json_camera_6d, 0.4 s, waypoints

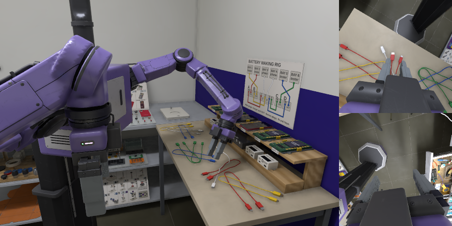R -126 132 390, 1 95 30, 21 29 -93, 94. L 187 177 930, -37 93 3, -55 -25 80, 29. Base. Camera 556, -1 -95 -30
{"right": {"position": [-0.126, 0.132, 0.390], "rotation": [0.978, -0.073, 0.195, 0.208, 0.291, -0.934], "gripper": 0.094}, "left": {"position": [0.187, 0.177, 0.930], "rotation": [-0.747, -0.284, -0.601, -0.549, -0.246, 0.799], "gripper": 0.029}, "base": [0.000, 0.000, 0.000]}

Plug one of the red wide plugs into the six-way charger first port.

{"right": {"position": [-0.126, 0.132, 0.390], "rotation": [0.978, -0.073, 0.195, 0.208, 0.292, -0.934], "gripper": 0.094}, "left": {"position": [0.182, 0.182, 0.915], "rotation": [-0.784, -0.303, -0.542, -0.480, -0.258, 0.838], "gripper": 0.029}, "base": [0.000, 0.000, 0.000]}
